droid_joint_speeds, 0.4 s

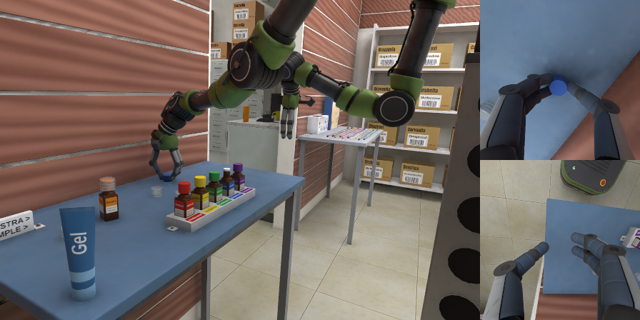R joints -13 3 113 -37 -104 -115, 477 -182 945, -3 6 -100, -42 90 7, 34, tips 0 -26 145, 12 25 147, -12 25 147. L joints -7 35 43 -28 -50 -130, 704 175 807, -4 -3 -100, 87 50 -5, 20, tips 0 19 146, 12 -19 146, -12 -18 146. Torso joints 686. Base. Camera -155 765 1091, 66 -72 -22, -73 -68 4

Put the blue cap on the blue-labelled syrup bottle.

[0.00, 0.00, 0.00, 0.00, 0.00, 0.00, 0.73, 0.000, 0.000, 0.000, 0.000, 0.000, 0.000, 0.000, 0.000, 0.000, -0.01, -0.13, 0.33, 0.02, -0.23, -0.01, 0.99, 0.000, -0.016, -0.006, 0.000, 0.017, -0.005, 0.000, 0.018, -0.006, 0.000, 0.000, 0.000, 0.000]
